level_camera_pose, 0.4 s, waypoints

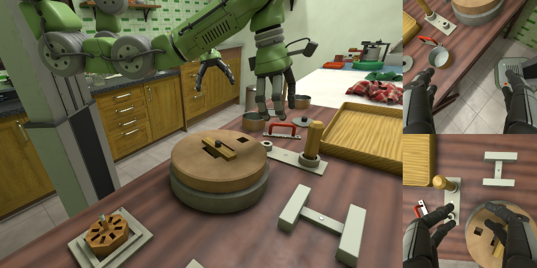R 181 181 466, 21 97 -12, -59 3 -80, 57, tips 18 -36 147, 18 36 147, -18 37 146, -18 -36 147. L 48 207 867, 12 83 -54, -99 16 2, 126, tips 18 74 147, 18 -74 147, -18 -74 147, -18 74 147. Base. Camera 366, -2 45 89, 100 5 0
R545545367521597488441503420057t500500500i500500500m500500500r500500500 L512552467512583446401516502126t500500500i500500500m500500500r500500500 B500500500

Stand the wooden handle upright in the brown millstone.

R573545370541590486466501406056
